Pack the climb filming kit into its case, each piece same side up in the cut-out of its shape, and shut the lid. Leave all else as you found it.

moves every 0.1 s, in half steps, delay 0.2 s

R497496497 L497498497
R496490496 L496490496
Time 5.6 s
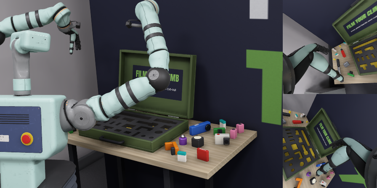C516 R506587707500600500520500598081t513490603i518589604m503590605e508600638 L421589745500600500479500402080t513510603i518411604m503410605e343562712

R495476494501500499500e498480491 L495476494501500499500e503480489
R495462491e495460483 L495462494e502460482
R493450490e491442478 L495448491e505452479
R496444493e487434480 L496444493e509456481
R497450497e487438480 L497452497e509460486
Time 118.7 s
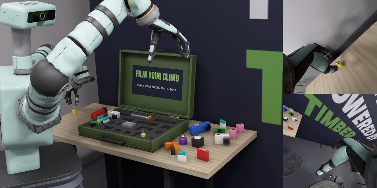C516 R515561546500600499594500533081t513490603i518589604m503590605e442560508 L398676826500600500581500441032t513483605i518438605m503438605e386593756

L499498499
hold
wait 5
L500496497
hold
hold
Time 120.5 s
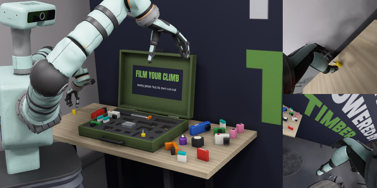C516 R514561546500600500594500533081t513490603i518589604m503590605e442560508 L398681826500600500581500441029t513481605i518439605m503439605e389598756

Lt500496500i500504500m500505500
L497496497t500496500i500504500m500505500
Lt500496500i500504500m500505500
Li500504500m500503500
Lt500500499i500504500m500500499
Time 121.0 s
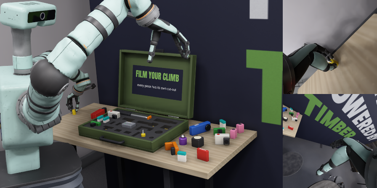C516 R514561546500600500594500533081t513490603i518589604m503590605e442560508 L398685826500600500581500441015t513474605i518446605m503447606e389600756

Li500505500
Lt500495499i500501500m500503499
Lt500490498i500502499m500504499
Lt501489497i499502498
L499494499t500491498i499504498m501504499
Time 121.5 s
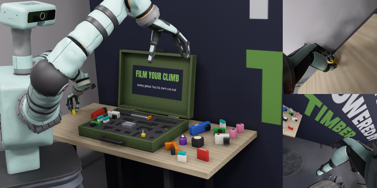C516 R515561546500600499594500533081t513490603i518589604m503590605e442560508 L398685826500600500581500441013t513474605i518449606m503448605e389600756

L499484499
L500472497m501505498
L509464486500502500500
L518462473499504501500
L533462453497508500500t500491497i500505499
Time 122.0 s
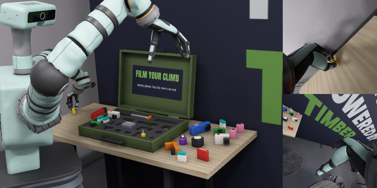C516 R515561546500600499594500533081t513490603i518589604m503590605e442560508 L399681826500600500581500441012t513473605i517448605m504447606e388595756

L548464437497512500500t500490497m500505498
L556466428497512503500t500489496i500506498m500506498
L563470421496514504500
L566474418496514504500t500489497
L566476418496514504500
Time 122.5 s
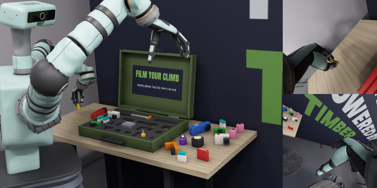C516 R514561546500600499594500533081t513490603i518589604m503590605e442560508 L411672810498600498575500433011t513472604i518449605m503448605e383584754

L566476418496514504500e524480494
L566474418496514501500e533482495
L565474417496514501500
L565474417496514504500
L566478418496514504500
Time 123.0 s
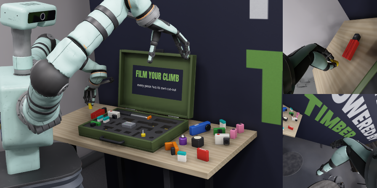C516 R515561546500600499594500533081t513490603i518589604m503590605e442560508 L430666788495600496564500424011t513473605i518449605m503448606e389579753

L566480418496514504500
L566486418496514504500
L566492415497514503500t500492498i500503499
L565494417497514503500
L566494418497516503500
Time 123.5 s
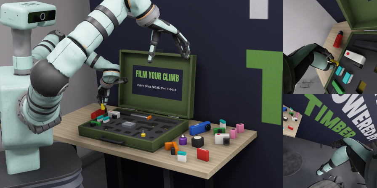C516 R515561546500600499594500533081t513490603i518589604m503590605e442560508 L449661765490599494553500415011t513473605i518449605m503448606e405577749

L566494418498516504500
L565494417497514506500t500491497
L565496417496514504500
L566496418497514503500t500490497i499504499
L566494418497514503500t500489497i499505499
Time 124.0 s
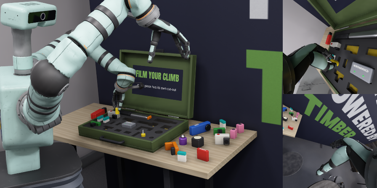C516 R515561546500600499594500533081t513490603i518589604m503590605e442560508 L467660741485599494540501409012t513473605i518449605m503448605e425577739

L566494418499516501500m501506497
L565494420500516503500
L565496420498514504500i500505498
L562500422497514503500
L556504428499514501500
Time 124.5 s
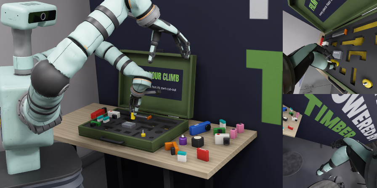C516 R515561546500600500594500533081t513490603i518589604m503590605e442560508 L487659718480598496527501404011t514473605i518449605m504448605e444580721

L548512440499510501500
L538522452499508501500
L523538469500506500500
L512548484500504500500
L506538495
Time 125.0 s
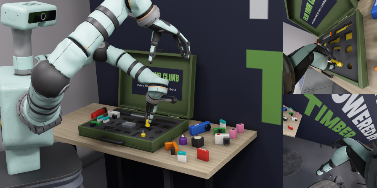C516 R515561546500600500594500533081t513490603i518589604m503590605e442560508 L500663702477597496517500402011t513473605i518449605m504448605e453585707

L500522500
L496508501
L496500501500500497500
hold
hold
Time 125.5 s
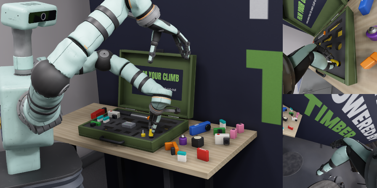C516 R515561546500600500594500533081t513490603i518589604m503590605e442560508 L502672699477597497516501401011t513473605i518449605m504448605e455593703

hold
hold
L497496503
L496496504
L496498504
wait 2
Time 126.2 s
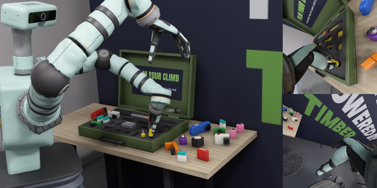C516 R515561546500600500594500533081t513490603i518589604m503590605e442560508 L502672700477597497516500401011t513473605i518449605m504448605e455593703

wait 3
L499502501496500504500
L499506501493500507500
L497506500
L496506501
L500502503
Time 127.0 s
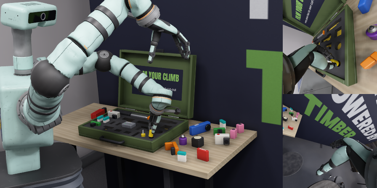C516 R515561546500600500594500533081t513490603i518589604m503590605e442560508 L502673699474596494516498401011t513473605i518449605m504448605e455594703

L503500503500500497500
L496502501501500486500
L489504499503500476500
L486508499504500472500
L486510499504500475500i499504499m500507497
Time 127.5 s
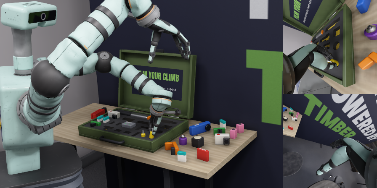C516 R515561546500600500594500533081t513490603i518589604m503590605e442560508 L502675699481598494516497401011t513473605i518449605m504448605e454594706

L490510501501500483500
L494508500500498492500
hold
L496500501
hold
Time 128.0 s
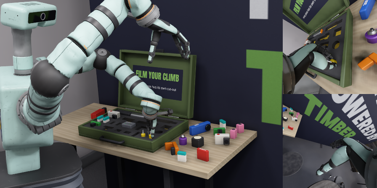C516 R515561546500600500594500533081t513490603i518589604m503590605e442560508 L501678699498600497515497401011t514473605i518449605m503448605e452594711

hold
Lt499492498i500503499m500505498
Lt500497499i500501499m500502499
Lt500501500i500499500m500499500
L499498501t500501500i500498500m500498500
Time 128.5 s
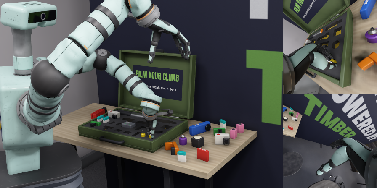C516 R515561546500600500594500533081t513490603i518589604m503590605e442560508 L501678699498600497516497401012t514473605i518449605m503448605e452594711

L499498501500500497500t500502500i500498500m500498500
Lt500502500i500497500m500498500
Lt500506500i500494501m500495500
Lt499506500i500494501
Li500494500
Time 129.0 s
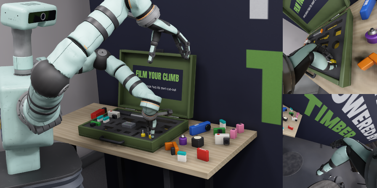C516 R515561546500600500594500533081t513490603i518589604m503590605e442560508 L501678699499600497516497401016t514475605i518447605m503446605e452594711

Lt499501499i500494500m500499500
L497496503
L497484503t500499500
L497468500i500501500
L497452500i500503500e495478507
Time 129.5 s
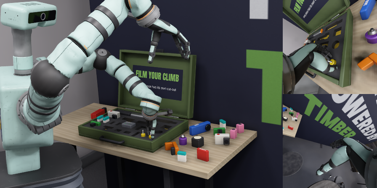C516 R515561546500600500594500533081t513490603i518589604m503590605e442560508 L501678699499600497516497401027t513480604i518439605m503441605e452593711

L496442501500502500500t500504500i500499500m500496500e492470510
L491442505500510500500t500510500i500492500m500491500
L488448508500520500500
L485456511500528500500
L482462513501534501500
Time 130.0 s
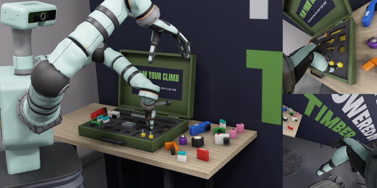C516 R515561546500600500594500533081t513490603i518589604m503590605e442560508 L500664700499600497510497401037t513485605i518436605m503436605e448583715

L479468516501536501500
L480472513500536500500
L480472513500536500500
L480474513500536500500
L481474515500536500500
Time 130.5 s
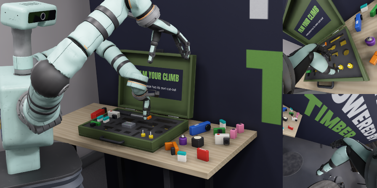C516 R515561546500600500594500533081t513490603i518589604m503590605e442560508 L495655703498600499477498403044t513489605i518432605m503432605e440573724

L481474515500536500500
L480474513499536499500
L480474513500536497500
L480474513501536499500
L481474515500536500500
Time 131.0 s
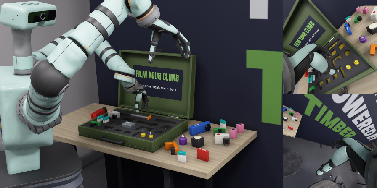C516 R515561546500600500594500533081t513490603i518589604m503590605e442560508 L490649707499600499444499417044t513489605i518432605m503432605e428567733

L481474515500536500500
L479474516500536500500
L480476513499536499500
L480478513499536499500
L481484515500534500500
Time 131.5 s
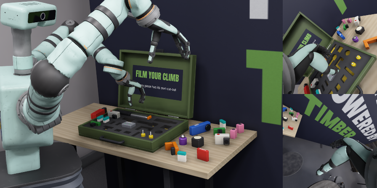C516 R515561546500600500594500533081t513490603i518589604m503590605e442560508 L485642710499600500419500442044t513489605i518432605m503432605e414565741

L482492513500530500500
L488504508499522499500
L491512505500512500500
L494508503500506500500
L497500500
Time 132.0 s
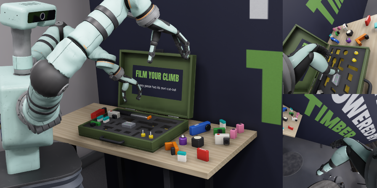C516 R514561546500600500594500533081t513490603i518589604m503590605e442560508 L482641713500600500406500466044t513489605i518432605m503432605e404567746

hold
hold
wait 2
L497498500499498501500
L497500494493496501500
L495502486484492501500
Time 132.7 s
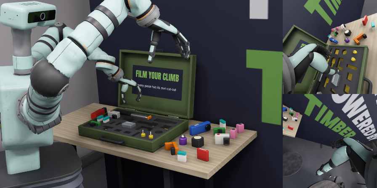C516 R515561546500600500594500533081t513490603i518589604m503590605e442560508 L481642713500600500405500467044t513489605i518432605m503432605e404567746

L491502476473484503500e501500499
L489502464462478505500e503498497
L487500453453470508500e501498499
L487496444441462510500e501498499
L490490439431454514500e500500500
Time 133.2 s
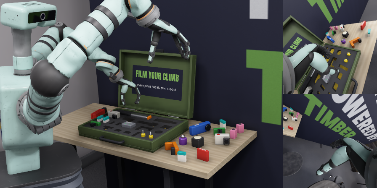C516 R515561546500600500594500533081t513490603i518589604m503590605e442560508 L480643706499597475412487455044t513489605i518432605m503432605e404567746

L495480435424446518500e501504501
L500472432415436523500e501502501
L507460437408428527500e500500500
L515450446404420534500e500502500
L525444456399414540500e500500500
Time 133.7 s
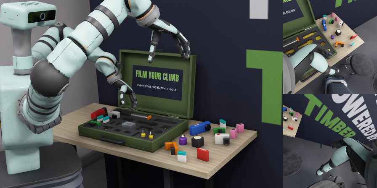C516 R515561546500600500594500533081t513490603i518589604m503590605e442560508 L479638688511564424442442443044t513489605i518432605m503432605e404567746

L534442472394408544500e500500500
L541444492391404550500e500506503
L545450514388402555500e500506503
L544462530387402560500
L537476544387402560500
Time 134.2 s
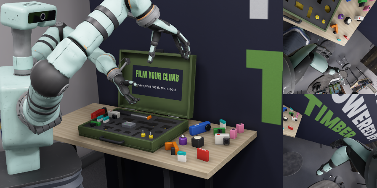C516 R515561546500600500594500533081t513490603i518589604m503590605e442560508 L492620679578496437509402518044t513490605i518432605m503432605e404567746

L531490555387400560500
L524506562387400557500
L511518563391402553500
L497528562397404550500
L484536557404406546500
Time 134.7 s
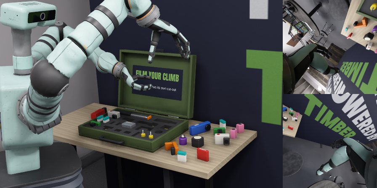C516 R515561546500600500594500533081t513490603i518589604m503590605e442560508 L501618693596522516491468594044t513490605i518432605m503432605e404566746

L475540550413408541500e501498499
L470540541423412537500
L464538532432418535500
L461536525441424530500
L461530519451432526500
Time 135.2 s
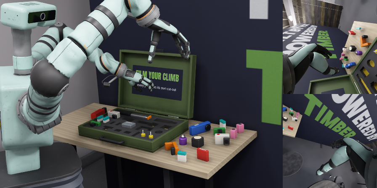C516 R515561546500600500594500533081t513490603i518589604m503590605e442560508 L495632710539586533412523542044t513490605i518432605m503432605e404567746

L463526512461440525500
L467520508469450520500
L471514507478460515500
L477510505484470512500
L484506501491482508500
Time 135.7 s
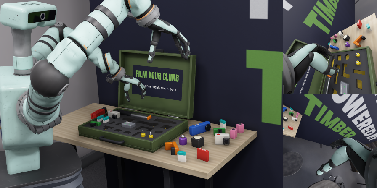C516 R515561546500600500594500533081t513490603i518589604m503590605e442560508 L484640713505600506402506479044t513490605i518432605m503432605e404567746

L492500500496492504500
hold
hold
L501484510501508499500
L505472520501518499500
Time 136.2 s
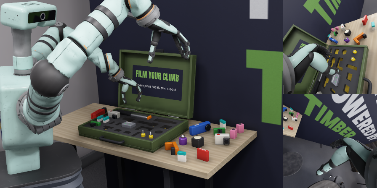C516 R515561546500600500594500533081t513490603i518589604m503590605e442560508 L482642713500600500405500467044t513490605i518432605m503432605e404567746

L508474530500526500500
L508482539499534501500
L509490543500538500500
L512496543500538500500
L512498543500538500500
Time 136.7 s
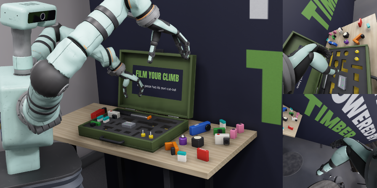C516 R515561546500600500594500533081t513490603i518589604m503590605e442560508 L484637721499600500401499490044t513490605i518432605m503432605e397568748

L512496543501540499500
L512496540501540499500
L511498542500538500500
L511498542500538500500
L512498540501538499500
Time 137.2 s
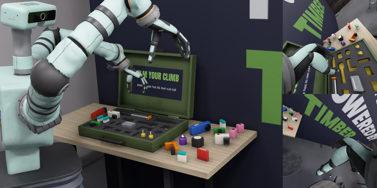C516 R515561546500600500594500533081t513490603i518589604m503590605e442560508 L488637733499600500404499526044t513490605i518432605m503432605e397574750

L512498540501540499500
L512500540500538500500
L511506539500536500500
L510512534501534499500
Re501498501 L506518524501524499500e531538496
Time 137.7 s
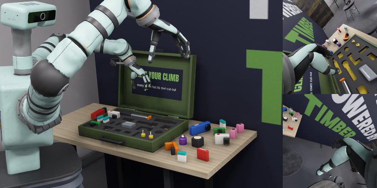C516 R515561546500600500594500533081t513490603i518589604m503590605e442560508 L492637744499600500419500559044t513490605i518432605m503432605e405582751

L502520514500514500500e520536498
L498512504e513518499
L497502500
hold
hold
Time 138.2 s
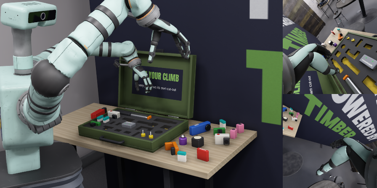C516 R515561546500600500594500533081t513490603i518589604m503590605e442560508 L494642749500600500430500572044t513490605i518432605m503432605e409588750

hold
hold
hold
L499496499
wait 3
B500504504
B501514516
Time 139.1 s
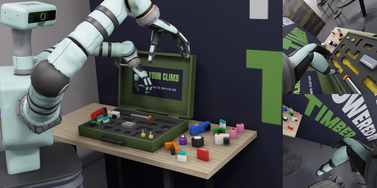C516 R515561546500600500594500533081t513490603i518589604m503590605e442560508 L494642749500600500430500571044t513490605i518432605m503432605e409588750

B501529532
B501542546
B501551555
B500555559
B500554558
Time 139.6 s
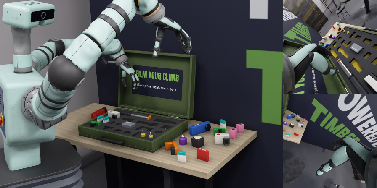C516 R518562573500600500590500543081t513490603i518589604m503590605e448560525 L474641773500600501422499563044t513489605i518432605m503432605e394588763

B501548552
B501537541
B500523526
B500509511
hold
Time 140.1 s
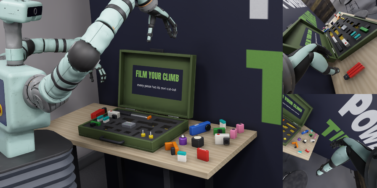C516 R513560627501600499580500560081t513490603i518589604m503590605e457561566 L431642813500600500411501546044t513490605i518432605m503432605e351588787

hold
hold
hold
hold
hold
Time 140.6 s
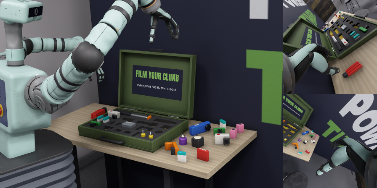C516 R515561625500600500580500560081t513490603i518589604m503590605e457560567 L432641812500600500411500546044t513490605i518432605m503432605e351588787

hold
hold
L502496496
L499502499
L497520500
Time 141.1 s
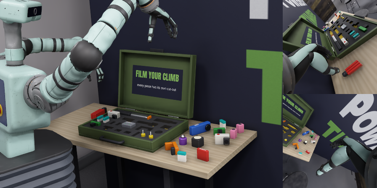C516 R514561625500600500580500560081t513490603i518589604m503590605e457560567 L432642812500600500411500546044t513490605i518432605m503432605e351588787

L499542499e503536503
L500566497e504558504
L500584497e508568503
L502590496500502500500
L500588494
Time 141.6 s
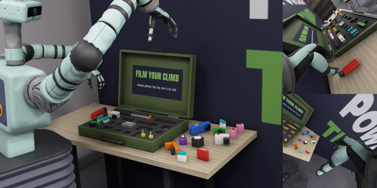C516 R514561626500600500580500560081t513490603i518589604m503590605e457560567 L432656812500600500411500546044t513490605i518432605m503432605e352599788

L500582494e513558494
L502572496e517556492
L500550497
L499528499
hold
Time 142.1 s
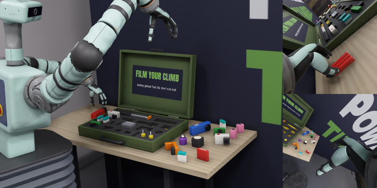C516 R514561626500600500580500560081t513490603i518589604m503590605e457560567 L433678811500600500412500547044t513490605i518432605m503432605e356613786

hold
hold
L499498499
hold
hold
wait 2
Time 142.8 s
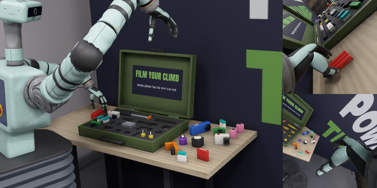C516 R514561626500600500580500560081t513490603i518589604m503590605e457560567 L433680811500600500412500547044t513490605i518432605m503432605e356614786

L497508500
L497518503t500496500i500503500m500503500
L499520501501502499500t500494500i500505500m500505500
L499516501
L499508499t500495500i500505500m500505500
Lt500496500i500505500m500505500
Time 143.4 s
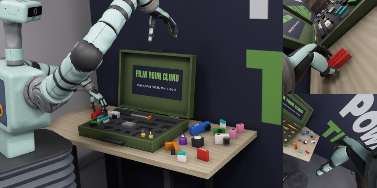C516 R514561626500600500580500561081t513490603i518589604m503590605e457560567 L433684812500600500412500548037t513486605i518436605m503436605e357617785

Lt500496500m500505500
Lt500495500i500504500m500505500
Lt500496499i500502500m500501500
Lt501488497i500506498m501503498
Lt501481494i500511497m501505497
